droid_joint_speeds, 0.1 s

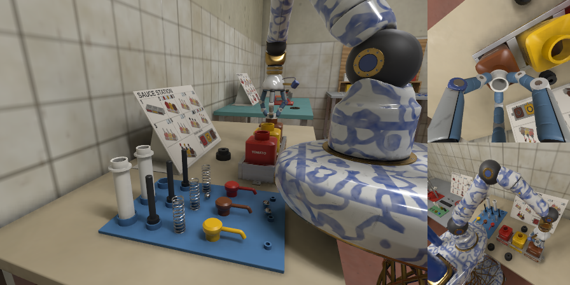R joints 34 35 -34 100 25 51 -112, 299 -409 159, 1 -1 -100, 84 54 0, 32, tips 0 -23 147, 21 12 146, -21 13 146. Torso joints 568. Base. Camera 186 525 314, 35 -89 -29, -93 -36 -2

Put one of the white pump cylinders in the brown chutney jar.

[-0.04, -0.13, -0.06, -0.06, -0.10, 0.17, 0.08, 0.70, 0.000, -0.046, 0.000, 0.057, 0.033, -0.002, -0.049, 0.024, -0.001, 0.000, 0.000, 0.000, 0.00]
